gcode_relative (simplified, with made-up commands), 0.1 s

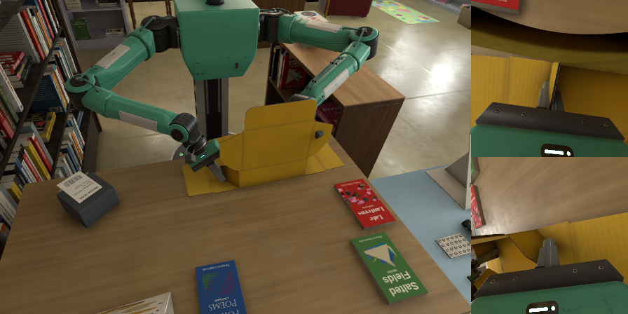R 664 -113 31, 34 49 -80, 0 -86 -52, 0. L 643 175 17, 29 0 -96, 0 -100 0, 2. Base. Camera 1338 -258 750, -71 20 -67, 25 97 3

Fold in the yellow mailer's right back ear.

T1 G91 G1 X-5.6 Y6.8 Z0.8 A-3.4 B-1.7 C-0.5 S0.0
T2 G91 G1 X0.0 Y0.0 Z0.0 A0.0 B0.0 C0.0 S0.0
